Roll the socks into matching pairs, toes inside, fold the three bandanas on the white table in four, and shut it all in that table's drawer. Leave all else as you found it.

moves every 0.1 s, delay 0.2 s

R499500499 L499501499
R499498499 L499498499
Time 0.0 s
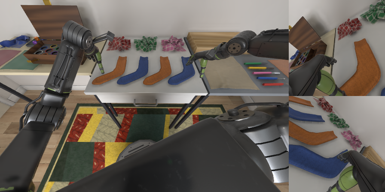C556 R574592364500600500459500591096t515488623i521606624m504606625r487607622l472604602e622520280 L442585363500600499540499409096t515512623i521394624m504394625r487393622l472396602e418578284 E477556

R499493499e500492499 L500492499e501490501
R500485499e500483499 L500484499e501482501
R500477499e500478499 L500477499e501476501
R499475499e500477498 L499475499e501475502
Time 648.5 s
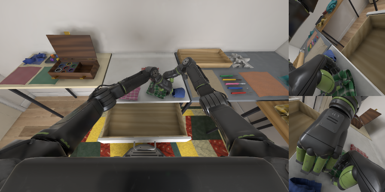C555 R542640377499600494402500519024t515527624i521566625m504566625r488567621l472570609e576590305 L539640356503599515402500520025t514473624i521433625m504433625r487432622l472431610e458586308 E500555

R500506498i500501500 Lt501500500
Ri500501501m500502502
Ri500502501m500503502
Lt502500500
R501505498499500500500 L499503499i501501501
R501505498499500501500
Rm499504502 L499504499
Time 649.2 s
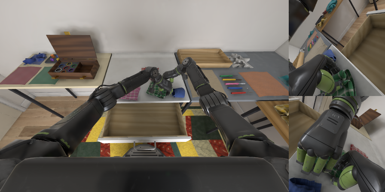C555 R542640377498600494402499519024t515527624i521566625m504566625r488567621l472570609e576590305 L539641356503599515402501519025t515473624i521433625m504433625r487432622l472431610e458586308 E500555

hold
Li500499500
Ri501502500
Rm500504502 Lt501499501
hold
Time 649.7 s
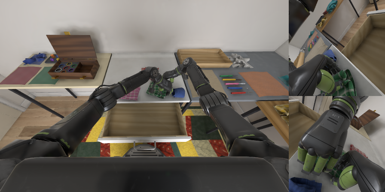C555 R542640377497600494402498519025t515527624i521567625m504566625r488567621l472570609e576589305 L539640357504599515402501519025t515474624i521434625m504433625r487432622l472431610e458586308 E500555

hold
Rt500504500i500496500m500497501r500495500l500495500 Lt500493500i500505500m500504500r500505500l500506500
Ri499495500m500496501
Rt500504500i499495500r500495500l500495500 Lt500492499i500506500m500505500r500505500l500506500
Rt500504500i500495500m500496500r500495500l500495500 Lt500493499i500507499m500505500r500505500l500506500
Rt500504500i500494500m500496500r500495500l500495500 Lt500494499m500505500r500505500l500506500
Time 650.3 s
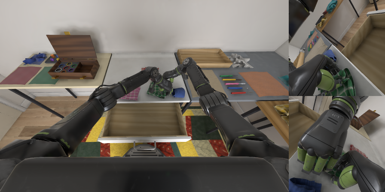C555 R542640377497600494402498519019t515530624i521564626m504563625r488563622l472565609e576589305 L539640356504599515402501519016t515468625i521437626m504437625r487437622l472436610e458586308 E500555

Rt500504500i500494500m500496501r500495500l500495500 Li500507499m500505500r500505500l500506500
Rt500505500i500494500m500496501r500495500l500495500 Lt501496500i500505500m500505500r500505500l501506500
Rt500505500i500494500m500496501r500495500l500495500 Lt501496500i500505500m500505500r500505500l501506500
R501506498t500506500i500493500m500496501r500495500l500495500 Lt501496500i500506500m500505500r500506500l500506500
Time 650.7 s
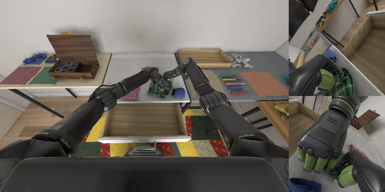C555 R542640377497600494402498519011t515533625i521558626m504558625r488557622l472560609e576589305 L539640356504599515402501519006t514463624i521442625m504442625r487442622l472443610e458586308 E500555

Rt500507499i500492499m500495500r500495500l500494500 L497505500t501494500i500507500m500506500r500506500l500505499
Rt500504499i500491498m500500499r500495500l500495500 Lt501493500i500508499m500506500r500506500
R501506498t500510498m500497499r500495500l500495500 Li500509498m500507499r500505500
Rt500516495i499491496m500496498 Lt501491497i499507498m501504498
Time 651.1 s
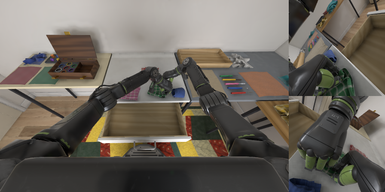C555 R542640377497600494402498519006t516534626i522554627m504555626r488551622l472553609e576589306 L539640357504599515402501519001t514462626i522445627m503446627r487449622l472450609e458586308 E500555

Rt501522492i498488495m500494498 Lt502483495i498510497m501506497
L497505499t503475491i498515494m501509496
R500505498 Lt503474491i498516494
hold
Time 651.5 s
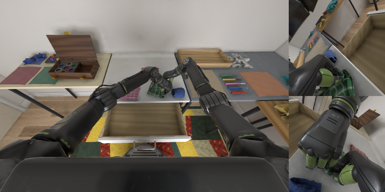C555 R542640377497600493402498519000t516537625i521552626m504554625r488547622l472549609e576589306 L539640357504599515402501519000t514462626i521447626m504448627r487453622l472451609e458586308 E500555

hold
hold
L497505500500500501500
hold
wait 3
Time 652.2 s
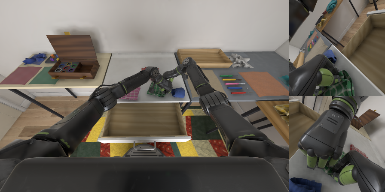C555 R542640377497600493402498519000t516537625i521552626m504554625r488547622l472549609e576589306 L539640357504599515402501520000t513461626i519448626m503448627r487453622l472451609e458586308 E500555

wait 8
R499501498 L497499499
R498496498 L496494499e493494504
R497491499500499499500 L495490499500499500500e490489507
R496487498 L495486499500498500500e489486508
R495485498 L496485498e490485507
R496487498500499500500 L496487498500499500500e492488506
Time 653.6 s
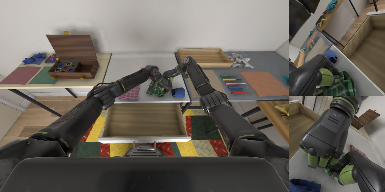C555 R542638376498600493402499519000t516538625i521552626m504552624r488547622l472549609e576589305 L538638356503599515402500519000t513461626i519448626m503448627r487453622l472451609e455584309 E500555

R497488499500498499500 L497488499500499500500
R497491499 L496491500500499500500
R497495499 L498495499
hold
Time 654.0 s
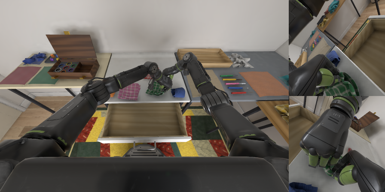C555 R541632376499600493401500517000t516538625i521552626m504552624r488547622l472549609e577588306 L536632356502599515401500517000t513461626i519448626m503448627r487453622l472451609e452579311 E500555

hold
hold
R496495499500499500500 L496495499500499500500
R492489500500498500500 L493489499500498500500
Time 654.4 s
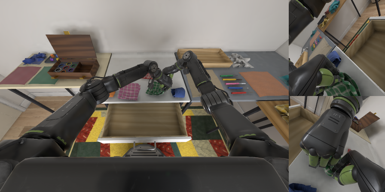C555 R540631376499600493401500517000t516538625i521552626m504552624r488547622l472549609e577588306 L536630356502599515401500517000t513461626i519448626m503448627r487453622l472451609e451578312 E500555

R488485500500498500500 L490485499501497500500
R487483499500498500500 L489483498501497500500
R487481499500497500500 L489481498500497500500
R486478499500496500500 L488479498500497499500
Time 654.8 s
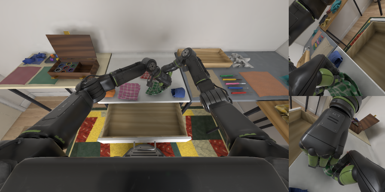C555 R537626377499600493401500514000t516538625i521552626m504552624r488547622l472549609e575586307 L533625356502599516401499514000t513461626i519448626m503448627r487453622l472451609e448577312 E500555

R484476499500496500500 L487477498500497499500
R483475498501496500500 L487476498500497500500
R484476497501497500500 L487476497500497500500
R486477496500497500500 L487477496500496500500
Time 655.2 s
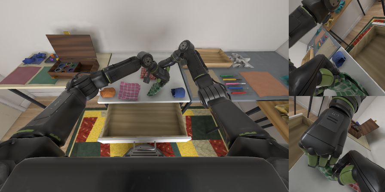C555 R530616377499600493400500509000t516538624i521552626m504552624r488547622l472549609e573582310 L529616356502599516400500509000t513461626i519448626m503448627r487453622l472451609e441574313 E500555

R487479496500497500500 L489480495499497500500
R489482496500497500500e496487505 L490482495499498500500
R491485495e501487505 L492484496500498500500
R493487496500499500500e501489504 L493487496500498500500
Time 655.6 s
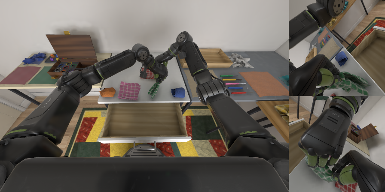C555 R525606375500600494400500504000t516538624i521552626m504552624r488547622l472549609e570578312 L524606355501599516400500504000t513461626i519448626m503448627r487453622l472451609e435570314 E500555

R496493497 L496493497
R498498498
hold
hold
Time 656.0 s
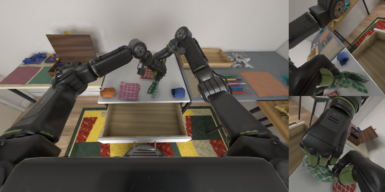C555 R522602374500600493400500503000t516538624i521552626m504552624r488547622l472549609e571575313 L522602354501599516400500502000t513461626i519448626m503448627r487453622l472451609e432567314 E500555

hold
R499500498500499500500
hold
R500501499500500500500
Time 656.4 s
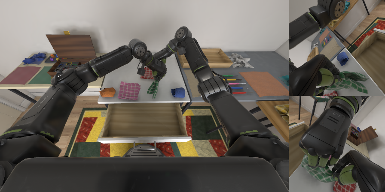C555 R522602374500600493400500503000t516538624i521552626m504552624r488547622l472549609e570575313 L522602354501599516400500502000t513461626i519448626m503448627r487453622l472451609e432567314 E500555

R500501499
hold
hold
hold
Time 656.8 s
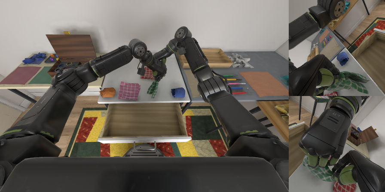C555 R522602374500600493400500502000t516538624i521552626m504552624r488547622l472549609e570575313 L522602354501599516400500502000t513461626i519448626m503448627r487453622l472451609e432567314 E500555

hold
hold
hold
hold
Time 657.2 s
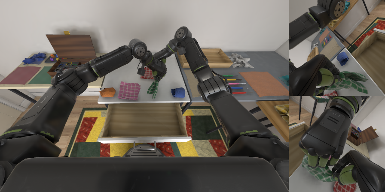C555 R522602374500600493400500502000t516538624i521552626m504552624r488547622l472549609e570575313 L522602354501599516400500502000t513461626i519448626m503448627r487453622l472451609e432567314 E500555

hold
hold
hold
hold
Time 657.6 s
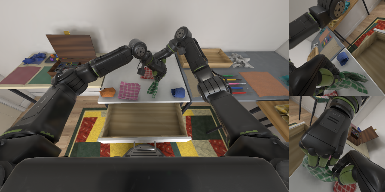C555 R522602374500600493400500502000t516538624i521552626m504552624r488547622l472549609e570575313 L522602354501599516400500502000t513461626i519448626m503448627r487453622l472451609e432567314 E500555

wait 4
R498499492 L498499492
R496498485500499501500 L496498485500499501500e491495499
R494497481 L495498480
R494497480500499501500 L495497480500499501500
R494498478 L494499479500499501500
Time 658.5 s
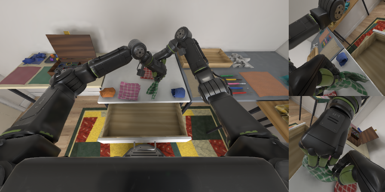C555 R522601371499600493400499502000t516538624i521552626m504552624r488547622l472549609e572577312 L521601351500599516400500502000t513461626i519448626m503448627r487453622l472451609e430566313 E500555

R493499477500499501500 L494499478500499501500
R492499475 L493500475500499502500
R492500473499499501500 L492500472500499502500
R491500471499499502500 L492500470500499502500
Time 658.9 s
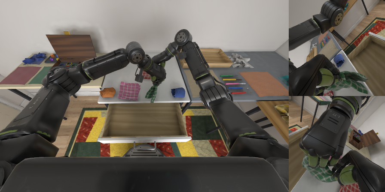C555 R519600363498600494400498501000t516538624i521552626m504552624r488547622l472549609e575583309 L519600342499599516400499500000t513461626i519448626m503448627r487453622l472451609e426566312 E500555

R491501469500499502500 L492501469499499502500
R491502466500499502500 L492502466499499503500
R490504465499499503500 L490504464500499503500
R490506464499500504500 L490506464500499503500
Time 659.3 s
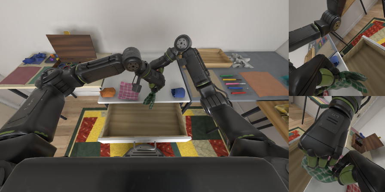C555 R515600351496600493400496499000t516538624i521552626m504552624r488547622l472549609e578590304 L515600330496599516400496499000t513461626i519448626m503448627r487453622l472451609e421566311 E500555

R490508465500500504500 L490509465499499504500e494498498
R491510468500500503500 L491510468499500504500
R491511473499500503500 L491510473500500503500
R492512478499500503500 L492512478500500504500
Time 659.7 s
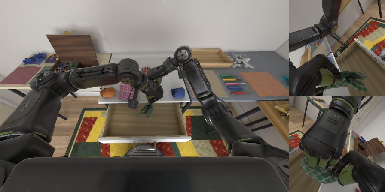C555 R511602336491599493400491499000t516538624i521552626m504552624r488547622l472549609e581599297 L511602315491598515400491497000t513461626i519448626m503448627r487453622l472451609e418567309 E500555

R493514483500500504500 L493514483500499504500
R494518487500500504500 L494518486500499504500
R495520489500500503500 L495520488500499503500
R495521490500500503500 L495521490500500503500
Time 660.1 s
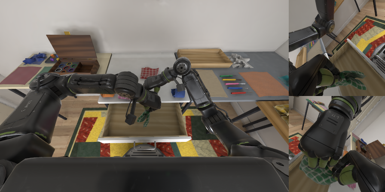C555 R508607326486599493401486499000t516538624i521552626m504552624r488547622l472549609e582605290 L508607306485598516401486497000t513461626i519448626m503448627r487453622l472451609e417568309 E500555

R496521492500501503500 L495522492500500503500
R496522494500501503500 L496522494500500503500
R497520495500500502500 L497519495500499502500
R498512497 L498512497
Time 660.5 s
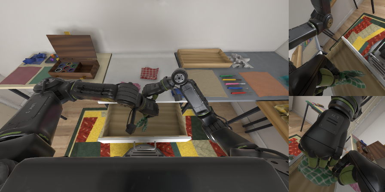C555 R505615322481598493402481500000t516538624i521552626m504552624r488547622l472549609e583611283 L505616302481597515402481496000t513461626i519448626m503448627r487453622l472451609e417573307 E500555

L499505498500500501500
hold
R500501499
hold
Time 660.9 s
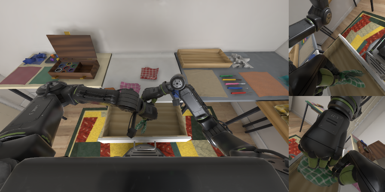C555 R504621321480598493402480500000t516538624i521552626m504552624r488547622l472549609e583613279 L504621301479596515402479495000t513461626i519448626m503448627r487453622l472451609e417576306 E500555

hold
hold
L501500499
R501501500
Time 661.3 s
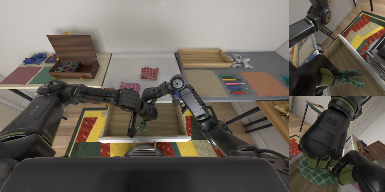C555 R504621321480598493402479500000t516538624i521552626m504552624r488547622l472549609e583613279 L504621301478596515402479496000t513461626i519448626m503448627r487453622l472451609e417575307 E500555

hold
hold
hold
hold
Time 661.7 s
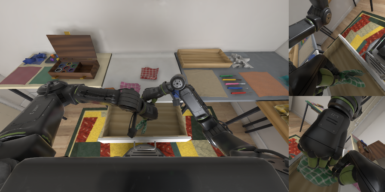C555 R505621321480598493402480500000t516538624i521552626m504552624r488547622l472549609e584613279 L505621301478596515402479496000t513461626i519448626m503448627r487453622l472451609e417575307 E500555

hold
hold
hold
hold
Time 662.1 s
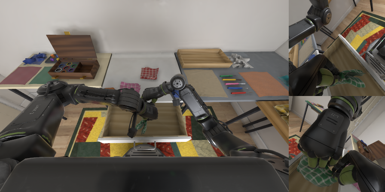C555 R505621321480598493402480500000t516538624i521552626m504552624r488547622l472549609e584613279 L505621301478596515402479496000t513461626i519448626m503448627r487453622l472451609e417575307 E500555

R500506500501500502500 L500507501
R500513501502500503500 L500513502500499502500
R501516502503500503500 L501516502500499503500
R502516502503501503500 L502516502500500503500
R502516501503501504500 L503517501500500503500
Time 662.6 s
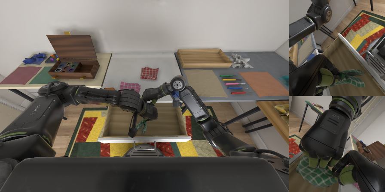C555 R505623322477597494403477500000t516538624i521552626m504552624r488547622l472549609e584614277 L505623301477596515403478495000t513461626i519448626m503448627r487453622l472451609e418577306 E500555

R503517500503500504500 L504517500500499503500
R507517499502500503500 L507517499
R512517499502500502500 L511517500501500501500
R516518499502500502500 L516518499501500502500
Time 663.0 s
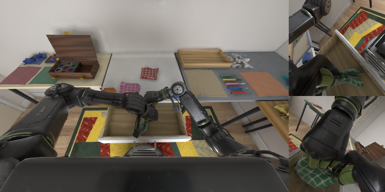C555 R505630323472596498404472499000t516538624i521552626m504552624r488547622l472549609e585616272 L506630302472595514404473495000t513461626i519448626m503448627r487453622l472451609e421580307 E500555

R520518499502500502500 L521518499500500502500
R521519499502500501500 L522518499
R521520499 L520519499e522506502
R519519499501500500500 L519519500e521506501
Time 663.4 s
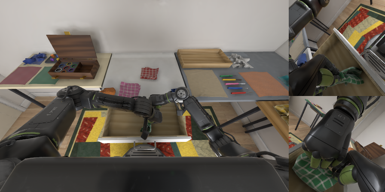C555 R512637323469595501405469499000t516538624i521552626m504552624r488547622l472549609e590617266 L512638302470594515405470494000t513461626i519448626m503448627r487453622l472451609e429584307 E500555

R519519499501500500500 L519519500
R519519499501500500500 L519518499500500500500
R518518499501500500500 L518518499
R516517500501500499500 L516517499501500499500
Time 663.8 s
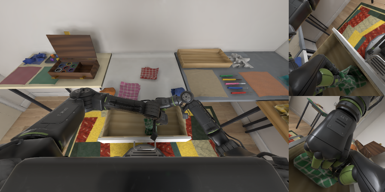C555 R521645323469595502405469498000t516538624i521552626m504552624r488547622l472549609e594616261 L521645303469594514405470494000t513461626i519448626m503448627r487453622l472451609e438587307 E500555

R515515500501500498500 L515516499501500498500
R514514499500500498500 L514514500500500497500
R513513499500500498500 L513513499
R512513499500500498500 L512512499500500498500
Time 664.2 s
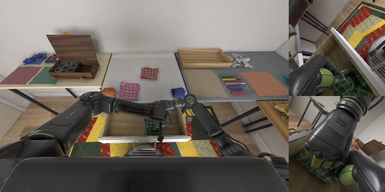C555 R528652323469595503405470498000t516538624i521552626m504552624r488547622l472549609e596616258 L529652303470594515405470494000t513461626i519448626m503448627r487453622l472451609e445592306 E500555

R511511500500500498500 L511511499501500498500
R510510500500500498500 L509510499501500498500
R508509500500500498500 L509509499500500498500
R505506499 L505506500
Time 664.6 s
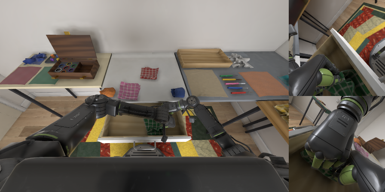C555 R534658323472596503404472498000t516538624i521552626m504552624r488547622l472549609e598615257 L534658303472595515404473494000t513461626i519448626m503448627r487453622l472451609e449594304 E500555

hold
hold
hold
hold
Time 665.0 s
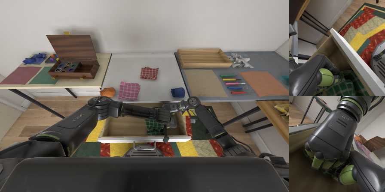C555 R536660323473596503404474498000t516538624i521552626m504552624r488547622l472549609e598615257 L537660303474595515403474494000t513461626i519448626m503448627r487453622l472451609e451596303 E500555

hold
R498500500
hold
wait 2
R503505501501500498500 L502505500500501497500
